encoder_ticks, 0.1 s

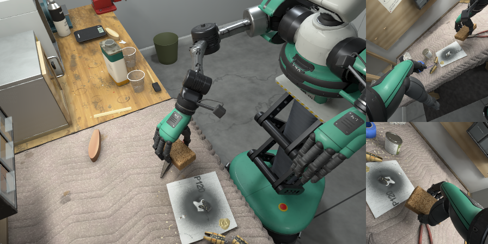R joints 89 12 -74 77 53 -76 46, 606 63 93, 0 0 -100, 96 29 0, 56, tips 16 11 124, 21 83 125, 4 83 125, -13 82 121, -27 81 109. L joints 92 96 -47 130 93 -88 35, 379 333 248, 0 0 -100, -100 0 0, 96, tips 15 12 123, 21 -106 124, 4 -106 125, -13 -107 122, -28 -104 102. Torso joints 241. Camera 768 533 754, -25 -63 -73, -90 43 -5
3063,2185,1208,2922,2645,1184,2575,56,16,11,124,21,83,125,4,83,125,-13,82,121,-27,81,109,3090,3137,1517,3523,3110,1046,2451,96,15,12,123,21,-106,124,4,-106,125,-13,-107,122,-28,-104,102,241

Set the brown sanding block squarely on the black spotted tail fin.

3062,2095,1197,2840,2632,1214,2558,42,15,38,119,21,69,124,4,76,123,-12,78,121,-27,80,109,3090,3137,1516,3523,3111,1047,2451,96,15,12,123,21,-106,124,4,-106,125,-13,-107,122,-28,-104,102,241
